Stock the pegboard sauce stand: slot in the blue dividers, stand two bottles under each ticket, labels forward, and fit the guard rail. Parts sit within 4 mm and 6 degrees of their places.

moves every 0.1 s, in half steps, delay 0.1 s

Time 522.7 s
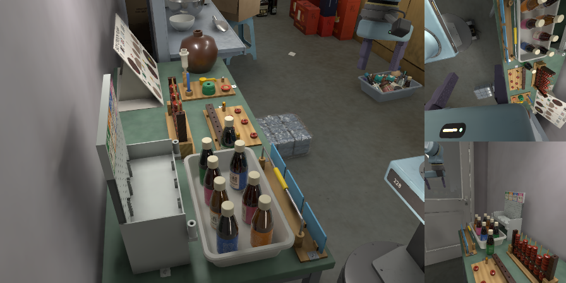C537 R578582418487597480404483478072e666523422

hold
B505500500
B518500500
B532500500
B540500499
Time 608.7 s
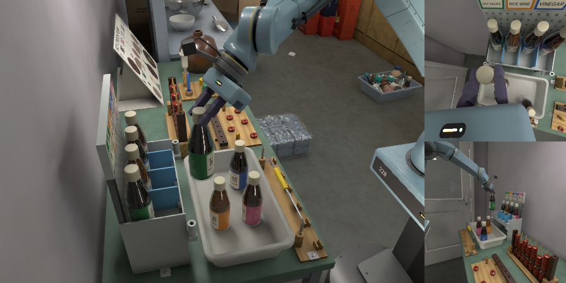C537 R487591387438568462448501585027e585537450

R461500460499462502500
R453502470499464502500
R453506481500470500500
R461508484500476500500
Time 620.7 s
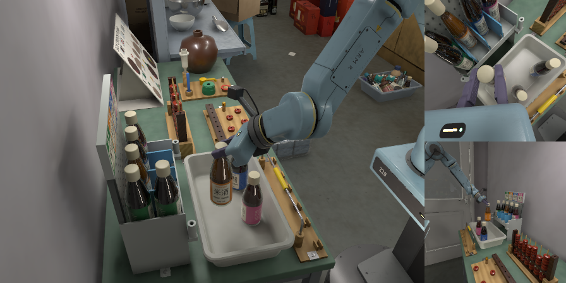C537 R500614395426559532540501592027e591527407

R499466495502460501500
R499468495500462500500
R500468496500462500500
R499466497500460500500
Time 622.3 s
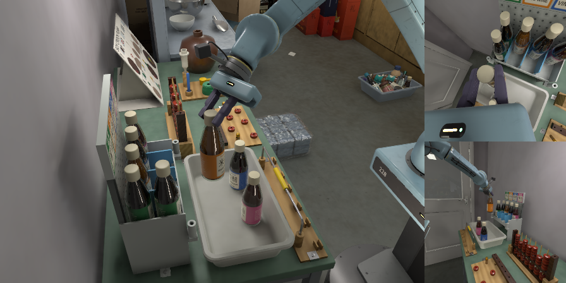C537 R491594392444559442428500569027e590534453

R474488501500460500500
R474488501500462500500
R473490498500464500500
R463492496498468499500
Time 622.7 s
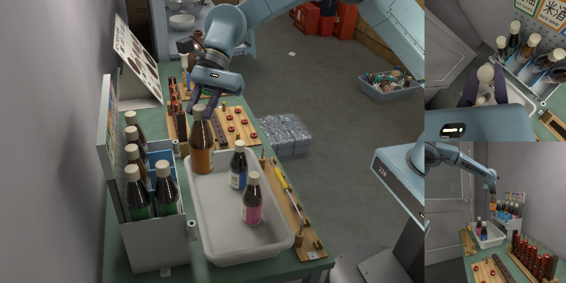C537 R485592393464560428411499545027e580545456

R452494495498474499500
R445500491499482502500
R443504490499488502500
R450508491
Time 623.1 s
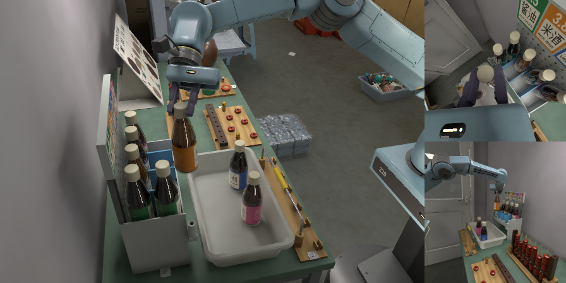C537 R476591392479560423403500525027e566559449

R461508491
R478504494
R489502498500500500500
hold
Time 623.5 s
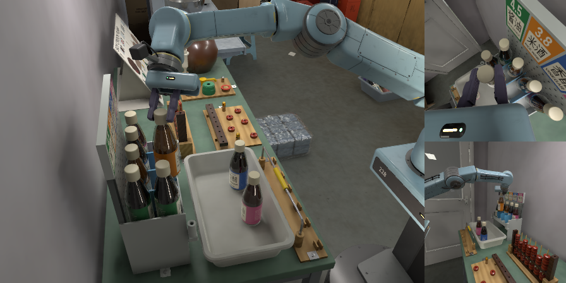C537 R467594390481560422403500523027e558569439

hold
hold
hold
R498504499
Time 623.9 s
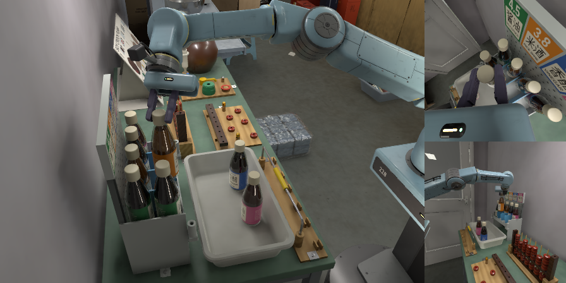C537 R467594390481560422403500523027e557570439

R496512500
R494528499
R494542499
R494554499500498500500
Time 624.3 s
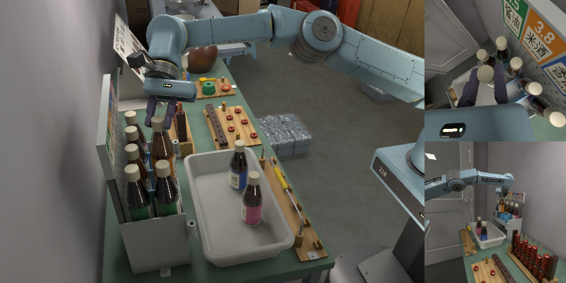C537 R466597389481560422403500523027e557572438

R497560501
R500552500
R502538501
R502522501
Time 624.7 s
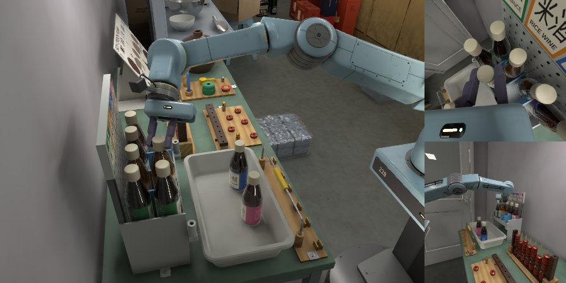C537 R465611389482560422402499522027e555577441

R502510501498500499500
hold
R500500500
hold
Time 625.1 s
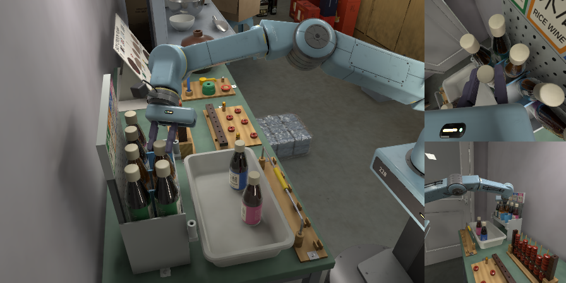C537 R465613389482560422402500522027e555578442

hold
R500502500500500500515
hold
hold
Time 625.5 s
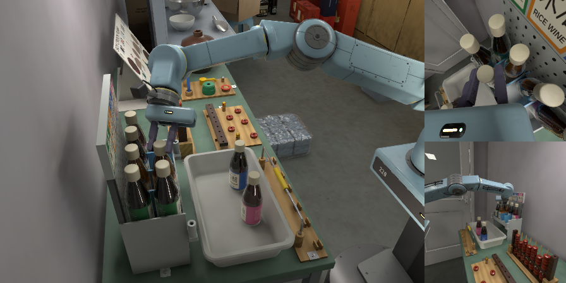C537 R465613389482560422402500522030e555578442

R500500500
hold
R499498502
R499494506
R501484514
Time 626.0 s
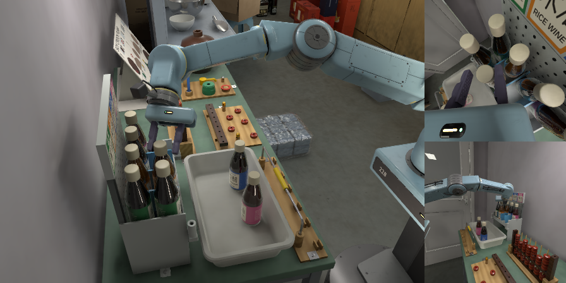C537 R465613389482560422402500522042e555578441

R503476523
R510470529500496500500
R520466533500490500500e509490519
R532468528500484500500e512490523
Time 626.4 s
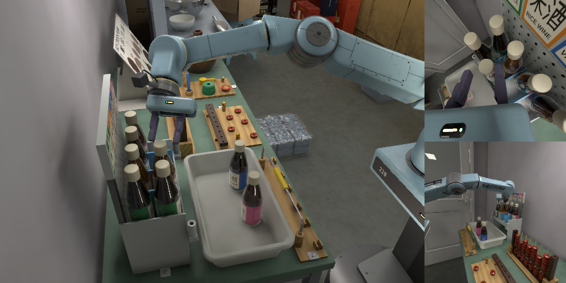C537 R466608394483560422402500521042e556576443

R545478522500478500500
R557490510500472500500
R564496505498468499500
R565504504498466499500
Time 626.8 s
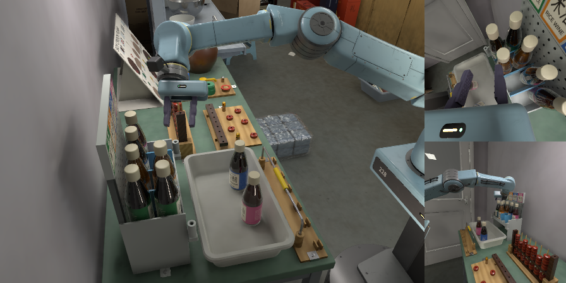C537 R475603399496560420400499505042e559573448

R563512503500464500500
R559522502500462500500
R555530502500462500500
R549540503498464499500
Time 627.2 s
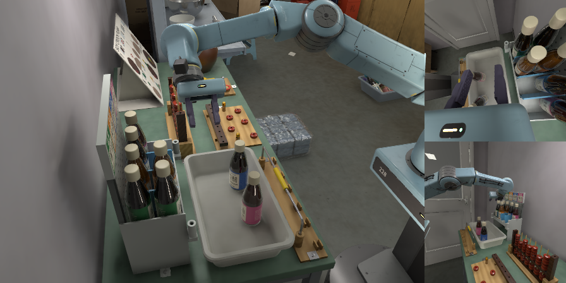C537 R489606399517559421402499478042e561571452

R546548504498464499500
R542550504500464500500
R543550502501464498500
R543550502501464498500
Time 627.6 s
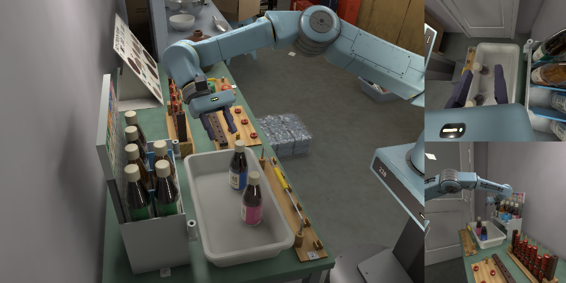C537 R499615400538559429412499453042e560574453

R540550503500466500500
R538552502500470500500e492524502
R532554500500476500500
R524546498500486500500
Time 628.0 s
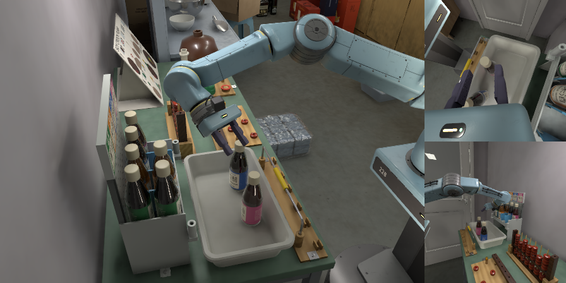C537 R508625401553559439425499434042e558579452

R517538494500492500500
R509526496500496500500
R505516496
R502508497
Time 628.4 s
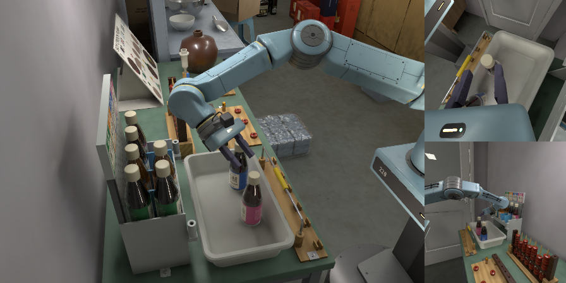C537 R513635400559559445432499426042e557582453

hold
R499500502
hold
R500500500
R504506498
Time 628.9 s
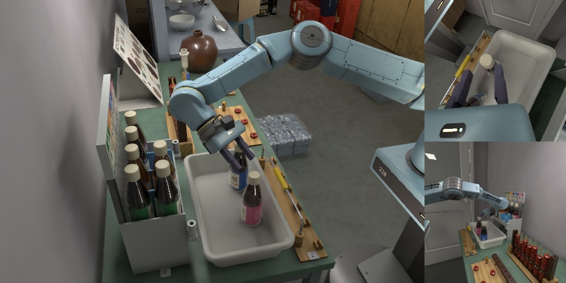C537 R513636400559559445432499426042e557583453

R510514494
R518522490501500498500
R523528485
R523526485503500499500
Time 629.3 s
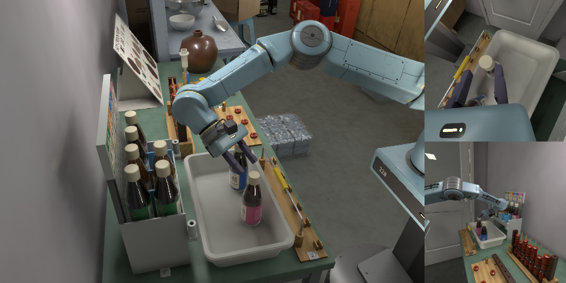C537 R515639398560559445432500426042e557583454

R522522487
R515514490
R508508495
hold
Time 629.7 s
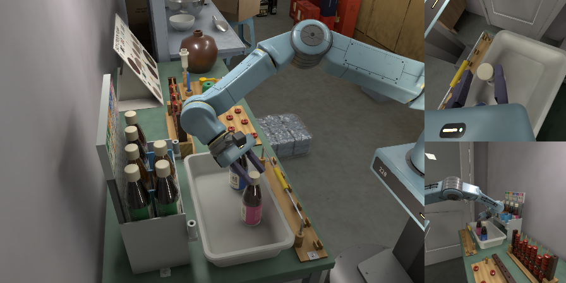C537 R520644395560559446432501426042e558583455

hold
R500500500
hold
R501500498500500500477
hold
R500500500
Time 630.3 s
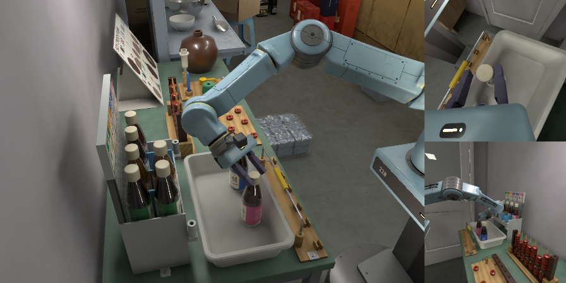C537 R520644395560559446432501426041e558583455

Re500508507
hold
hold
R500498500
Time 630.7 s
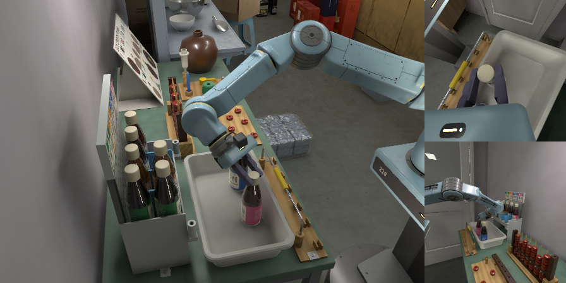C537 R520644395560559446432501426027e558584456

R500490500500502500500
R500476500500504500500
R498462499500512500500
R497454498501520498500
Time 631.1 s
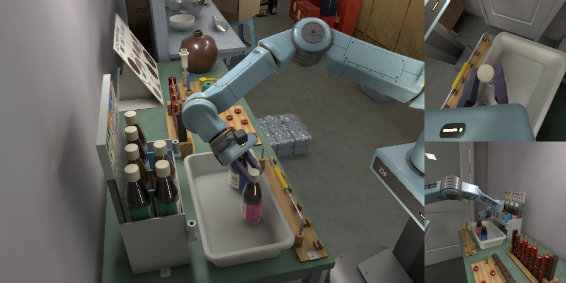C537 R520641395558559444430500428027e559582457

R496450500501528498500
R497450498500536500500
R497452498500540500500
R496454500500540500500
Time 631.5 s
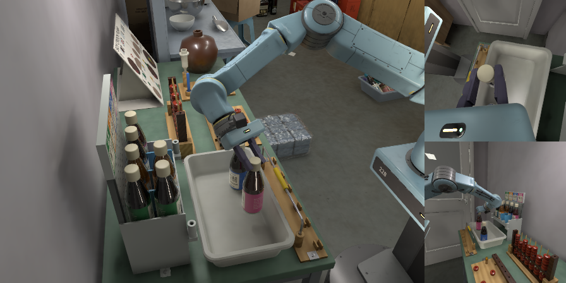C537 R519631394543559432416500446027e564573462

R494456499500542500500e543454530
R496456500501542498500e545454526
R496456500501542498500
R494456499500542500500
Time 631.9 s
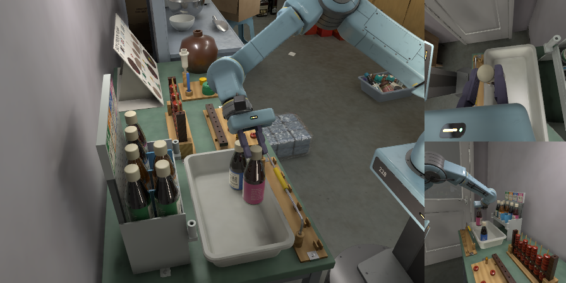C537 R518622394523559423404501472027e574562468

R495458501500540500500
R495458501500540500500
R495456501500542500500
R495456501500542500500
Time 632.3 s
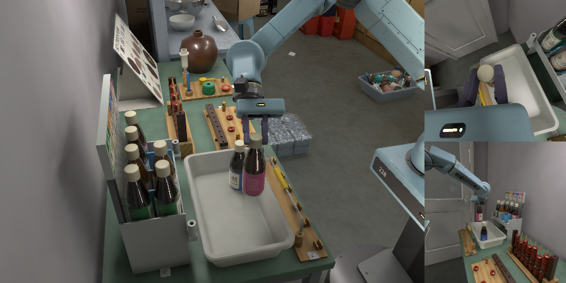C537 R516612394494559419400500508027e584550470

R496458502500540500500e548452493
R495458504500542500500
R491458507498542499500
R489462507498542499500
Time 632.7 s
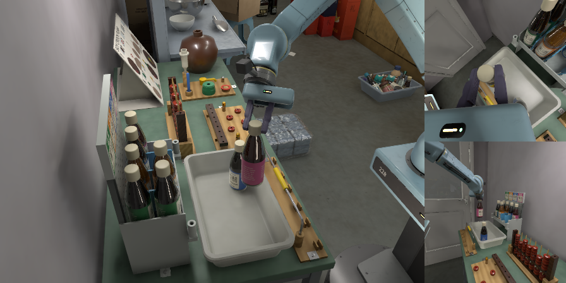C537 R515604395471559424406500535027e595539468

R482472515500542500500
R478478522500540500500
R472484528500542500500
R468488530500542500500
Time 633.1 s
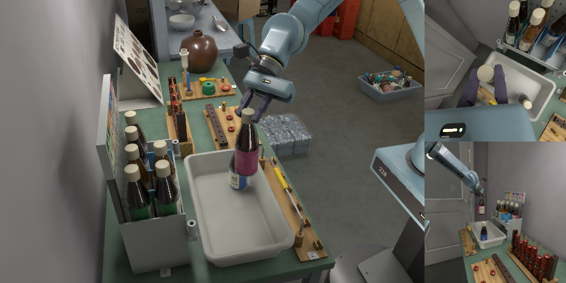C537 R510597398447558438425501566027e603530462

R467490532501542498500
R467492532501540498500
R467490532500542500500
R466492534500542500500
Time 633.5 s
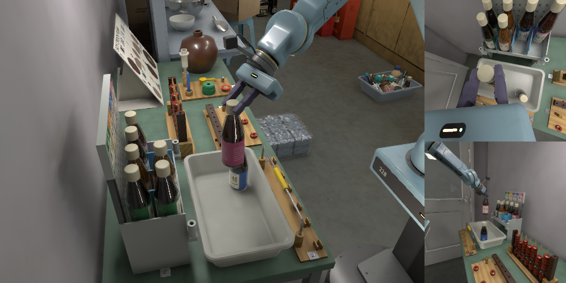C537 R503595406431559459449501586027e605525454

R467492532500542500500
R467490532500542500500
R470490531500540500500
R474490529500536500500
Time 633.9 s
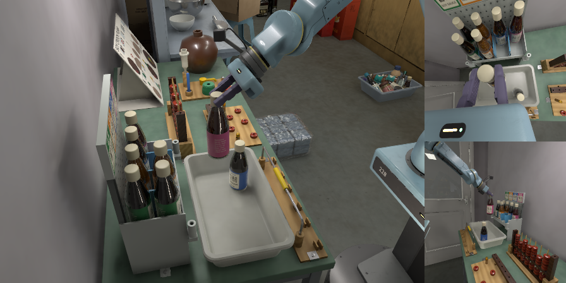C537 R496593413421559483479501598027e605521440

R474490529500536500500e490498438
R472488528501536503500e485502447
R470490536502542501500e479506448
R469490528500540500500e476512465
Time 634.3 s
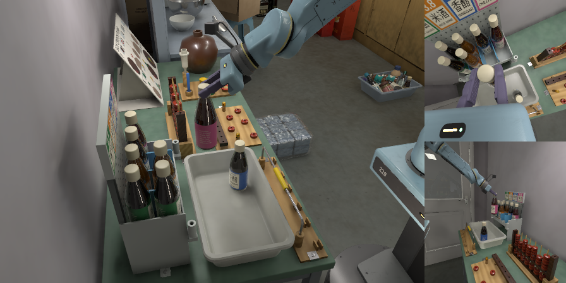C537 R490592420419558505507500600027e602520426

R472492532498540499500
R471492534500540500500
R466492526500540500500
R456494520499534502500
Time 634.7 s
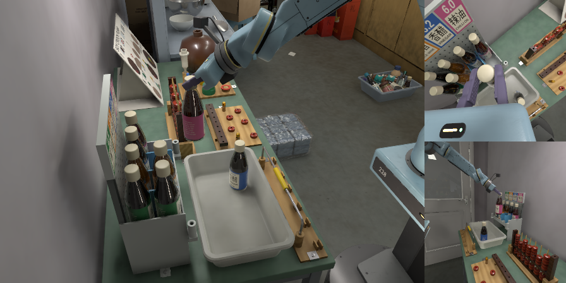C537 R483590427425559530537499593027e596523421

R447498515499528502500
R440502504500520500500
R440506495500510500500
R450508494499504502500
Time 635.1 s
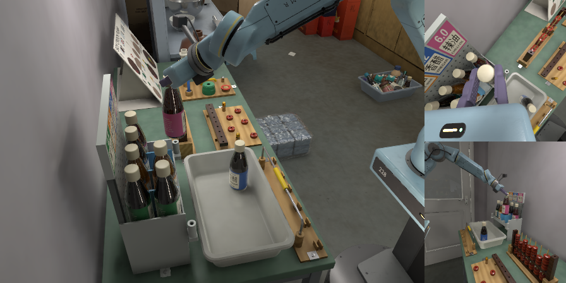C537 R471591429432559543554500584027e584532418

R465508496
R482506494
R493502496
R498498499
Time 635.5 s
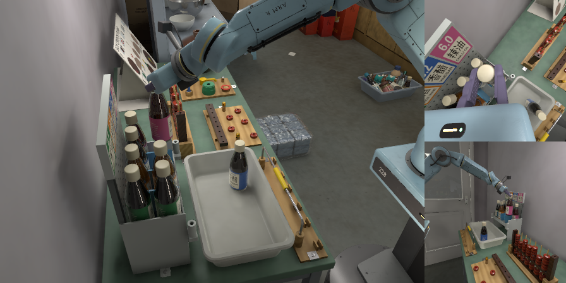C537 R465593428433559544555500584027e577538417

hold
hold
R498504499
R497512498502500501500
R493528496
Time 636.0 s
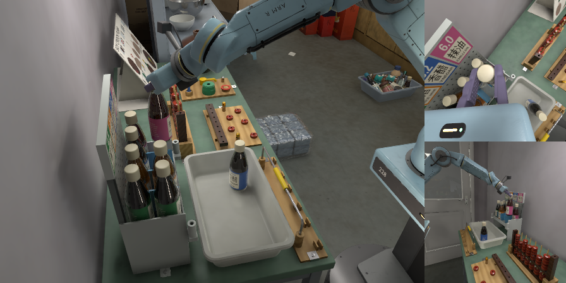C537 R465593428432559544555500584027e577539417

R491542495502498501500
R493556496
R497560498
R501556498
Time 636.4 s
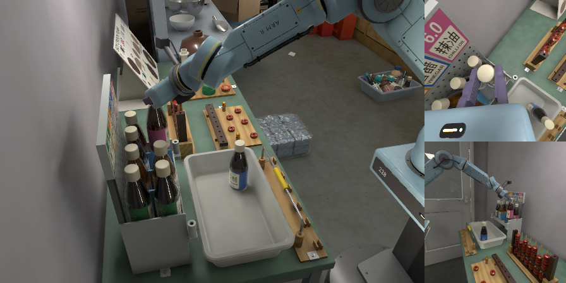C537 R463602427432558544554499584027e574542415

R502540501
R503524499
R501510498
hold
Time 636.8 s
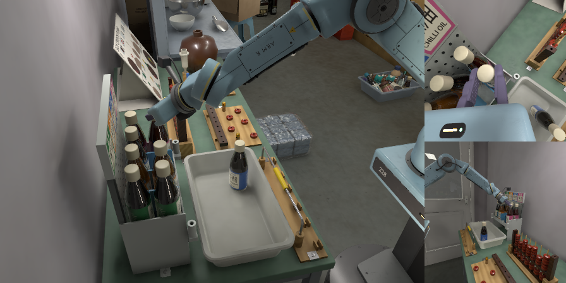C537 R463612427432558544554499584027e571546413

hold
R500504500500500500515
hold
hold
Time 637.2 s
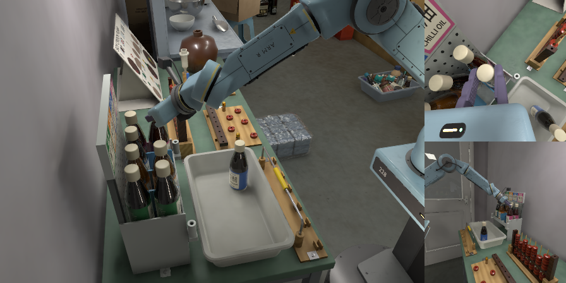C537 R463613427431558544554499584032e571546413

hold
R500498500
R503494499
R511486497
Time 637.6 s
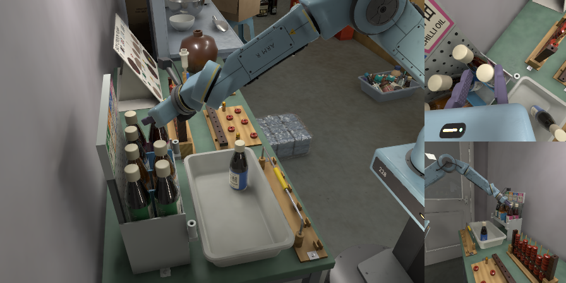C537 R463612427431558544554499584042e571546413

R518478492
R529474490500502500500
R543468486500506500500
R555470486500514500500
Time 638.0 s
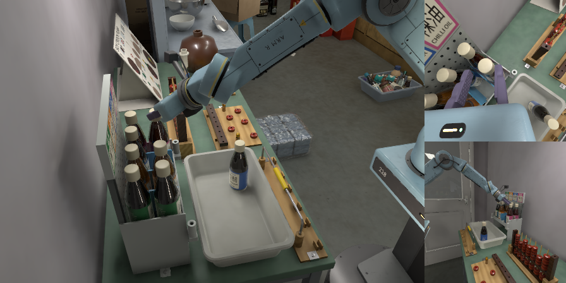C537 R468607425432558545555499584042e575541412

R562478490500520500500
R564496494501526498500e527476481
R567512497499532497500
R567526497498536499500
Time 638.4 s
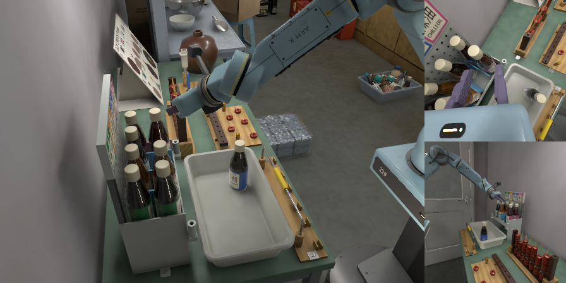C537 R482604423440558555567499574042e582534408

R567536497500538500500
R564540498500538500500
R563544500500538500500
R563544500500536500500
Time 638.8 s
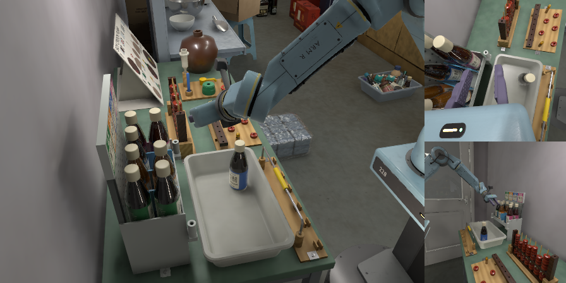C537 R496611422457558569585501552042e584534401

R564546498501536498500
R564546498499538497500
R564546498498538499500
R558546500500532500500
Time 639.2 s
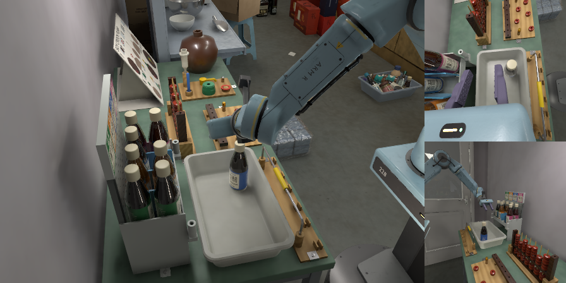C537 R510621422478558578596501527042e583537394

R547548502500528500500
R535546504500522500500
R523542509500514500500e480520498
R512532507
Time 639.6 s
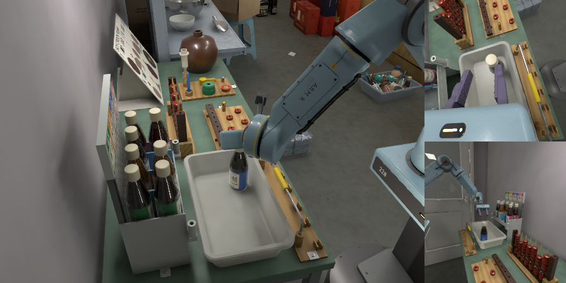C537 R519631423492558581600501509042e580541389

R503522506
R500512504
hold
hold
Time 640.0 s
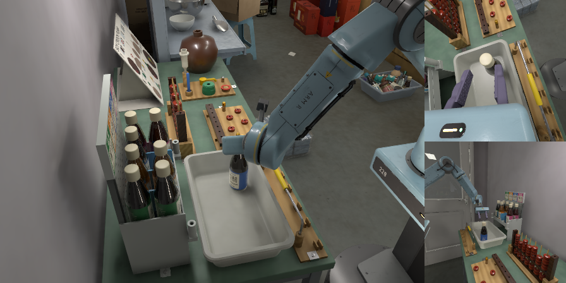C537 R520635424493558581600501508042e578544389

hold
R498506503
R496514511
R495522520
R494526526
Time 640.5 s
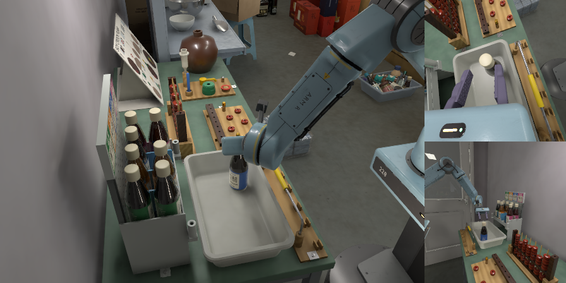C537 R520637425493558581600501508042e577545390

R493526528
R494524526
R496516519
R499508509
